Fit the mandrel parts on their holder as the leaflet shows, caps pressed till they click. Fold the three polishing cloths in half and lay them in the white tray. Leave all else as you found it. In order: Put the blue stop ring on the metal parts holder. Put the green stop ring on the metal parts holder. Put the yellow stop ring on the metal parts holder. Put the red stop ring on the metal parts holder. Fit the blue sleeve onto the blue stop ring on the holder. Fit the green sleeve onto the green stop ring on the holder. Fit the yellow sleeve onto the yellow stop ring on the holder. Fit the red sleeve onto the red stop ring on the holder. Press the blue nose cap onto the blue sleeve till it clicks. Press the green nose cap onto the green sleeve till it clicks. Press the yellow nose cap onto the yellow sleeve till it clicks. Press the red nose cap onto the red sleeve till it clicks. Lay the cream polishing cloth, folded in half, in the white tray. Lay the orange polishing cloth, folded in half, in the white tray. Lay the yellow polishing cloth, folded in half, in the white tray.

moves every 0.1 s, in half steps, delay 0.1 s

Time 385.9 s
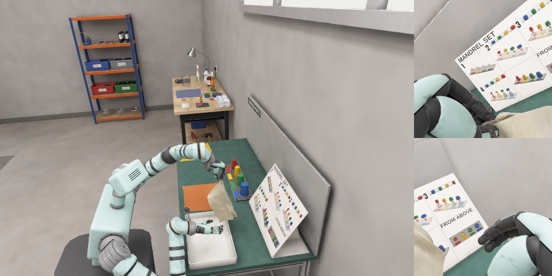C527 R503742498563535569574499433052t513507605i518572605m503571605e453778429 L509693524500600500414499449000t511469604i517457605m503455605e442680562

R504508527508522494500e480528561 L510492503501490498500
R505510525506518494500e484522549 L508494502501492498500
R504508520506516496500e488514538 L506494502501492498500
R501504515503512497500e489508528 L504494501500494500500
R501502511503508497500e491506520 L502494501
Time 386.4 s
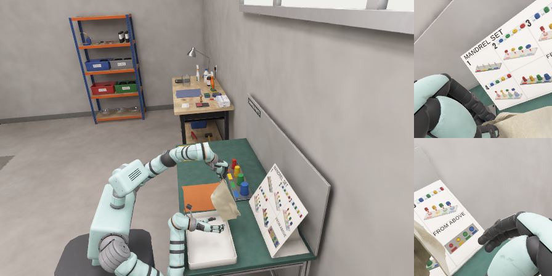C527 R505745504576528559562500421052t513507605i518572605m503571605e448785445 L513692524500600500419500442000t511469604i517457605m503455605e442681555

R498500506
L496498501501498498500
hold
R497496501
hold
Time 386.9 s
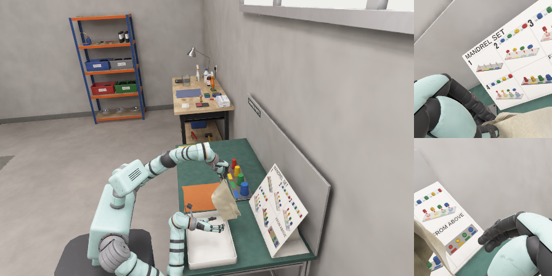C527 R505746505577527558560500420052t513507605i518572605m503571605e447786448 L513692524500600500420500441000t511469604i517457605m503455605e442681553

hold
L494496500
L492496499
L489496496
L487496496
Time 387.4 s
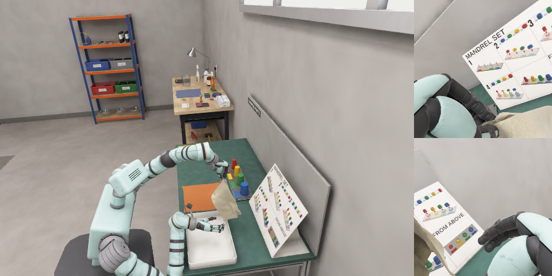C527 R505746505577527558560500420052t513507605i518572605m503571605e447786448 L513691524500600500420501441000t511469604i517457605m503455605e442681554

L485494495
L483494493
L482496492
L482496492
L483494493
